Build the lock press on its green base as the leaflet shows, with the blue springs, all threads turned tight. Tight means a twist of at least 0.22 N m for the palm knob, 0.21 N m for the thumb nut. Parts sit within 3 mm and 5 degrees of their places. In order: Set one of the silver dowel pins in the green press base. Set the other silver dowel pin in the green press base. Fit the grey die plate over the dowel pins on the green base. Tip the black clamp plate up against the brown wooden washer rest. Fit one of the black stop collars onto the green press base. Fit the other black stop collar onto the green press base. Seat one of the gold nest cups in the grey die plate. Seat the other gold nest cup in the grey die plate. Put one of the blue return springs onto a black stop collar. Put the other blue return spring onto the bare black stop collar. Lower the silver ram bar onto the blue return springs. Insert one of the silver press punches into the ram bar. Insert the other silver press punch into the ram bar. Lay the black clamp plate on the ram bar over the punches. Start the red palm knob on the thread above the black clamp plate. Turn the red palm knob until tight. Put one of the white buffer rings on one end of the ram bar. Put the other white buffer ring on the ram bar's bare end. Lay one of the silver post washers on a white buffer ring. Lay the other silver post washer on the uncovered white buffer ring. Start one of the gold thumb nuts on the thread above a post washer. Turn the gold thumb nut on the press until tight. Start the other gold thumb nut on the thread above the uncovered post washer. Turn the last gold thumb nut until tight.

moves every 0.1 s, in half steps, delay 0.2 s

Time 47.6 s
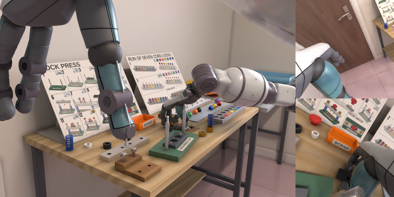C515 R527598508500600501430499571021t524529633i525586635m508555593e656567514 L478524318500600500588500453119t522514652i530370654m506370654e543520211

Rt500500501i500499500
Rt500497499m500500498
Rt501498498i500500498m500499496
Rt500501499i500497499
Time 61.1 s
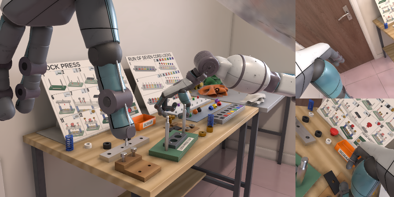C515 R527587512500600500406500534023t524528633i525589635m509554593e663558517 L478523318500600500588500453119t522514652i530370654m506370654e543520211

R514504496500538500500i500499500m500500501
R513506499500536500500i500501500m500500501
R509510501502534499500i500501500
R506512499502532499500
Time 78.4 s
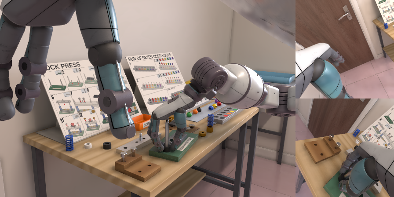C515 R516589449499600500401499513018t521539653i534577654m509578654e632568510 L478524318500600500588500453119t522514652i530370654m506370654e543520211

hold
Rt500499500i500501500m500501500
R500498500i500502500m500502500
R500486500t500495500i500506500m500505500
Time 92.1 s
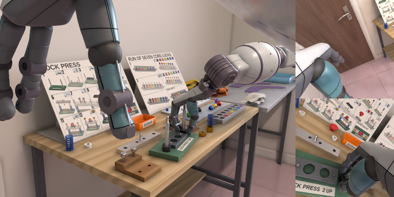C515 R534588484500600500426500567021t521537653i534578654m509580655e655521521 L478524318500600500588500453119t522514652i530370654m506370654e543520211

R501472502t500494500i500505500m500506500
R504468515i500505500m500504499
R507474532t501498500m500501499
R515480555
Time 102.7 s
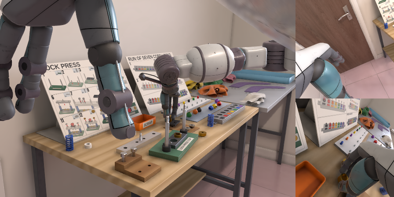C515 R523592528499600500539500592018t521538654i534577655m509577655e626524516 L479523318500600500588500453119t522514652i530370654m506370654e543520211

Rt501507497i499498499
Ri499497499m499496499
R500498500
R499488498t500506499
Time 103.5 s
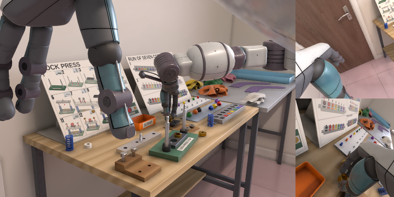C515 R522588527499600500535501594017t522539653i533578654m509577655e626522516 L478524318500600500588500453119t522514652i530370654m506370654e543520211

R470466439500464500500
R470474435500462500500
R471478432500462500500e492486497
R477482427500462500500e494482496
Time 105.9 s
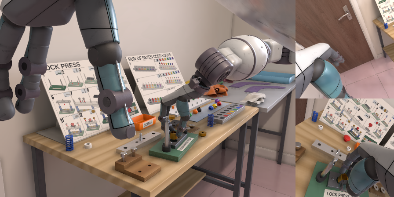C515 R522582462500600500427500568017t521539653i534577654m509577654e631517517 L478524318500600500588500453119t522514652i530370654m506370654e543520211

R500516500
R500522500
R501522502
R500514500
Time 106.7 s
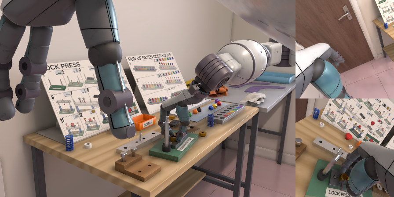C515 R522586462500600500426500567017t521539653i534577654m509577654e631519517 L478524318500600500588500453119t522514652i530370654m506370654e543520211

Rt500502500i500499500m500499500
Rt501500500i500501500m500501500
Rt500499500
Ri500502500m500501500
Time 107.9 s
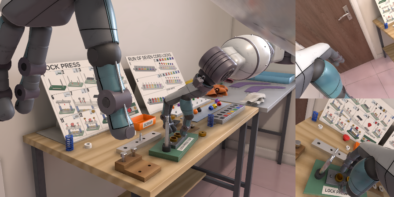C515 R528579463499600500426499567029t521533653i534583654m509583654e637516518 L478524318500600500588500453119t522514652i530370654m506370654e543520211

R606474524e616500516
R606480533e624504510
R600486546e635510505
R592490558e640516497
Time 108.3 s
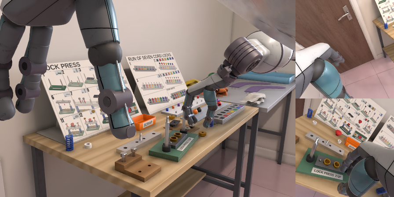C515 R549573467499600500426499567031t521532653i534584654m509584654e660516521 L479524318500600500588500453119t522514652i530370654m506370654e543520211

R580494575499500498500e636522488
R566494587e629520482
R549500599
R531504604
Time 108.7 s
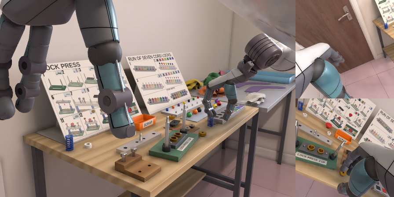C515 R564571479499600500426499567031t521532653i534584654m509584654e681519520 L479523318500600500588500453119t522514652i530370654m506370654e543520211

R514508609
R503512610
R496514604
R494518592
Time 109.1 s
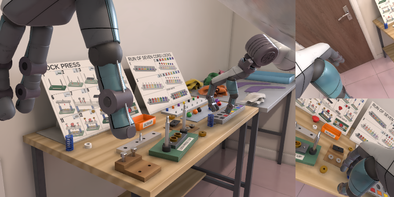C515 R570572501500600500426500567031t521532653i534584654m509584654e700523516 L479524318500600500588500453119t522514652i530370654m506370654e543520211

R493522570
R494524546
R496516521
hold
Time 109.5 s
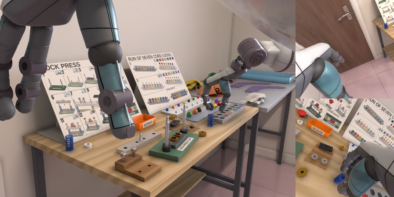C515 R569576518500600500426500567031t521532653i534584654m509584654e704524514 L478524318500600500588500453119t522514652i530370654m506370654e543520211

hold
hold
hold
hold
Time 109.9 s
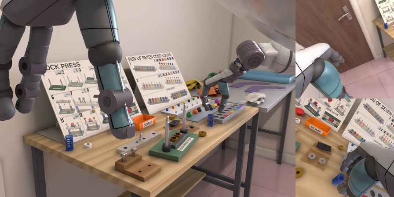C515 R569578520500600500426500567031t521532653i534584654m509584654e704525514 L478524318500600500588500453119t522514652i530370654m506370654e543520211

R492512506
R486526513
R487540510
R495544504
R500542500
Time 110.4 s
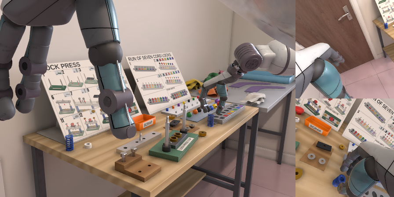C515 R567582521500600500426500567031t521532653i534584654m509584654e702525515 L478524318500600500588500453119t522514652i530370654m506370654e543520211

R503536501t500503500m500498500
R500526500t500507500i500496500m500495500
R500516500t500510500i500493500m500492500
Rt500505500i500490500
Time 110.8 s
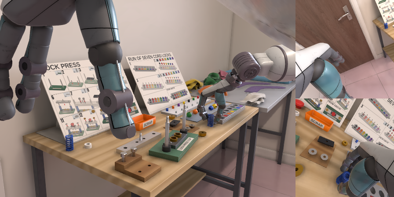C515 R567589521500600500426500567029t521533653i534584654m509583654e702526515 L479523318500600500588500453119t522514652i530370654m506370654e543520211

Rt500505500i500496500m500495500
R500500500t500503499i499501500m500499499
Rt501510497i499500499m500497498
Rt501515495i499496498m500494497
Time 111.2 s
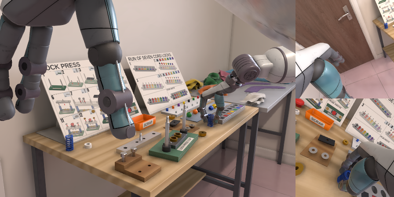C515 R567590521500600501426499567017t521539654i534578655m509577655e702526515 L479524318500600500588500453119t522514652i530370654m506370654e543520211

Rt501514495i499493498m500493497
R500498500m500492497
R500486500
R499472498i499493498
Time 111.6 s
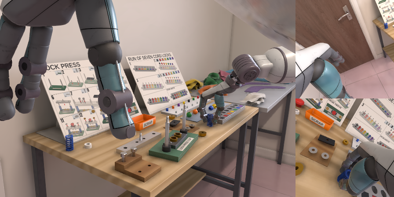C515 R567590521500600500426499567015t522542653i534578654m509577654e702526515 L478524318500600500588500453119t522514652i530370654m506370654e543520211

R492452491
R483438481e482484508
R469426468e466478512
R459424455e448474516
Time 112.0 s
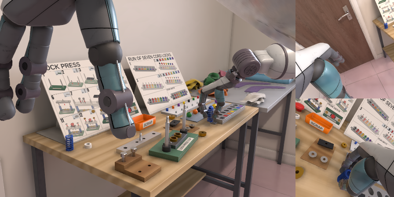C515 R565582519499600500426499567015t522542652i534578654m509577654e700525516 L479523318500600500588500453119t522514652i530370654m506370654e543520211

R450430443
R445434437
R441442434
R438446431
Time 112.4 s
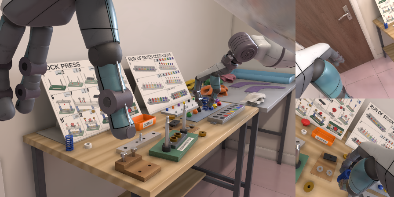C515 R556567509499600500426499567015t522542652i534578654m509577654e688520519 L478524318500600500588500453119t522514652i530370654m506370654e543520211

R437452429500502500500e410464508
R437458429e406460503
R441466434
R449476441
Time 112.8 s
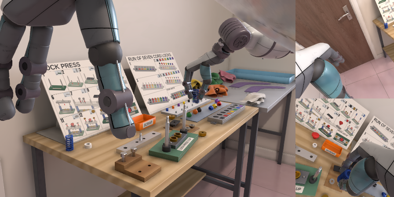C515 R543557494499600500427499568015t522542652i534578654m509577654e669513521 L478524318500600500588500453119t522514652i530370654m506370654e543520211

R462490457
R476502473
R488506488
hold
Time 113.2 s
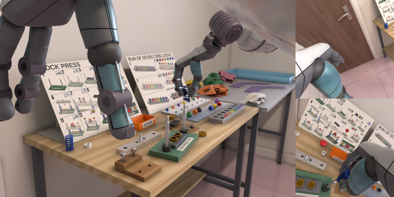C515 R534554485499600500427499568015t522542652i534578654m509577654e657510520 L478524318500600500588500453119t522514652i530370654m506370654e543520211

Rt499513497
hold
R502502499
R500508500500498500500
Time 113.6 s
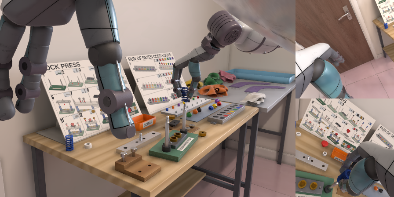C515 R534555484499600500427499568015t521542653i534577654m509577654e656510520 L479523318500600500588500453119t522514652i530370654m506370654e543520211

R500516500501498502500
R500522500
R502524499
R500524500
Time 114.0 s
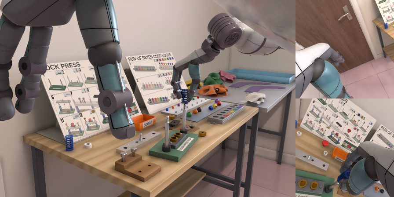C515 R534557484499600500426499567015t521542653i534577654m509577654e656511520 L478524318500600500588500453119t522514652i530370654m506370654e543520211

R500528500e500506500
R500530500e500504500
R500530500e503506501
R500544500e501516502
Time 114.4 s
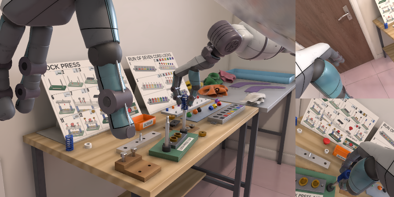C515 R534562484499600500426499567015t521542653i534577654m509577654e657513521 L478523318500600500588500453119t522514652i530370654m506370654e543520211

R500558500e498518501
R500568500
R500566500
R502552499
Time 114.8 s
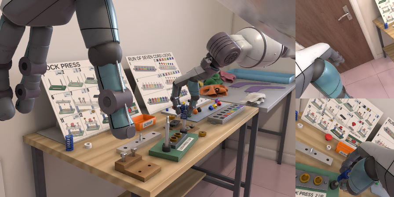C515 R534572484499600501426499567015t521542653i534577654m509577654e657515521 L478523318500600500588500453119t522514652i530370654m506370654e543520211

R500532500
R500512500
hold
hold
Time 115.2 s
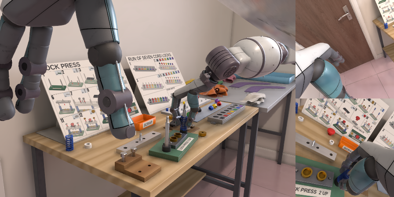C515 R534582485498600501426499567015t521542653i534577654m509577654e656519521 L478524318500600500588500453119t522514652i530370654m506370654e543520211

R500502500
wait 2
Rt500507498i500497499m500496499
Rt500499500i500499500m500499500
Ri500501500m500501500
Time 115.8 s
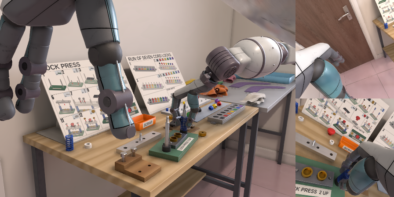C515 R534582484498600501426498567015t521542653i534577654m509577654e656519521 L479524318500600500588500453119t522514652i530370654m506370654e543520211

hold
Rt500500499i500501500m500501500
R500498500t500499500i500502500m500502500
R500484500t500495500i500506500m500505500
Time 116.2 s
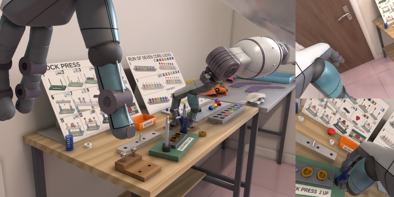C515 R534582484498600501426498567018t521540653i534579654m509578655e656519521 L478524318500600500588500453119t522514652i530370654m506370654e543520211

R498466501t500492500i499507500m500507500
R497454499t500494500i500504500m500504500
R492456497m500501500e490480498
R473470492i500498500m500499500e470476496
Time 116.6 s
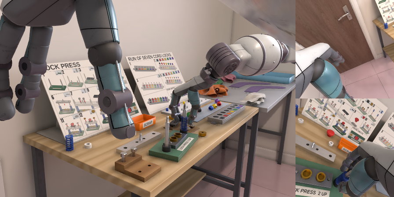C515 R534577484498600500426498567030t521534653i534585654m509584655e656519521 L478524318500600500588500453119t522514652i530370654m506370654e543520211

R451484486i500499500m500500499
R425492478500502500500m500501500
R409500471499504498500m500501500
R399498467502504499500e390488477
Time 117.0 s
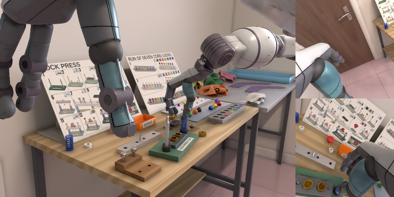C515 R525572482499600500426499568031t521532653i534584654m509584654e646514520 L479523318500600500588500453119t522514652i530370654m506370654e543519211

R396498466502504499500e390488471
R394498467501504502500e394492467
R394498467501504502500e397496462
R396504466501504502500e399496456
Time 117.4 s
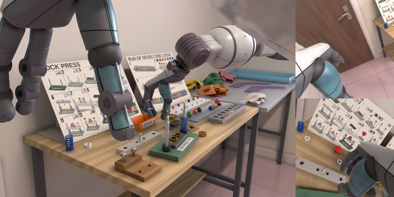C515 R506571476500600500428500569032t521532653i534584654m509585654e629513516 L478524318500600500588499453119t522514652i530370654m506370654e543520211

R394504465501504502500e398498450
R394506467501504502500e404502448
R394508467501504502500e407508444
R393506468501504502500e411506440
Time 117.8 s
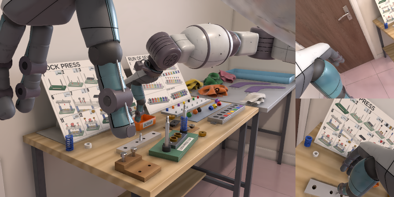C515 R484572469500600500430500572032t521532653i534584654m509585654e607512507 L479523318500600500588500453119t522514652i530370654m506370654e543520211

R394508467501504502500e411510434
R394506467501504502500e412506427
R395510469501504502500e414508421
R401512471501504502500
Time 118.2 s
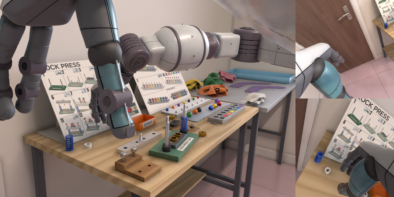C515 R463573462500600499432501574032t521532653i534584654m509585654e588513494 L478523318500600500588500453119t522514652i530370654m506370654e543520211

R410516473
R428516479502502504500
R451516486
R476512495
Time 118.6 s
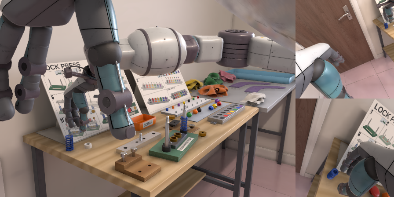C515 R443576456501600499434502575032t521532653i534584654m509585654e571516478 L478524318500600500588500453119t522514652i530370654m506370654e543520211

R492506501
hold
hold
R494512507
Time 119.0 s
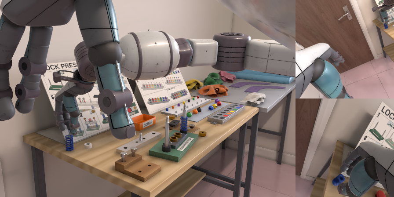C515 R438578455500600500434500576032t521532653i534584654m509585654e566518472 L479523318500600500588500453119t522514652i530370654m506370654e543520211

R488526514
R491540510
R496544506e494516496
R501544502
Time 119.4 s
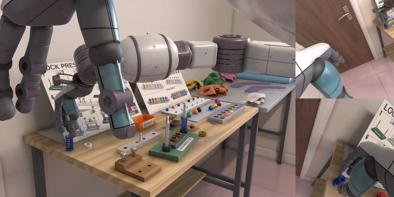C515 R437581457500600500434500575032t521532653i534584654m509585654e565520471 L479524318500600500588500453119t522514652i530370654m506370654e543520211

R500534500t500502500i500499500m500499500
R500526500t500505500i500496500m500495500
R500516500t500508500i500493500m500492500
Rt500510500i500490500m500490500
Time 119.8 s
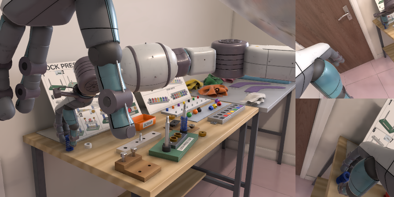C515 R436590457500600500434500575030t521533653i534583654m509584654e565523471 L479523318500600500588500453119t522514652i530370654m506370654e543520211

Rt500501500i499500500m500499500
Rt501505498i499500499m500499498
Rt501511496i499498498m499496497
Rt501513496i499495499m499494498
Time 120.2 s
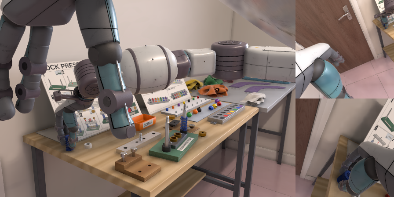C515 R437591457500600500434500575019t521538654i533577654m509578655e565525471 L479523318500600500588500453119t522514652i530370654m506370654e543520211

Rt500506498i500497499m500496499
R500498500i500496499m500496499
R500486500
R504470500t500507499
